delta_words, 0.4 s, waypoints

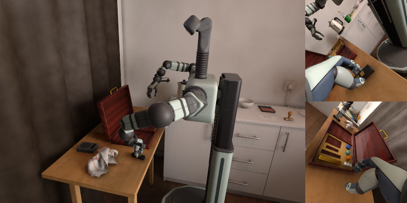R 5 472 1422, 0 100 -1, -77 0 -64, 40, tips 13 13 104, 20 66 105, 5 66 105, -8 34 55. L -69 608 854, 1 100 1, -34 1 -94, 15, tips 12 -24 105, 21 -50 106, 5 -52 105, -9 -36 47. Base. Camera 637, 0 34 94, 100 -1 0

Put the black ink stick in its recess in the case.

R right 1 open 1t500500500i500500500m500500500r500500500 L right 5 up 58 away 30 ccw 1 close 15t502484495i498509497m500506498r500500499 B500500500
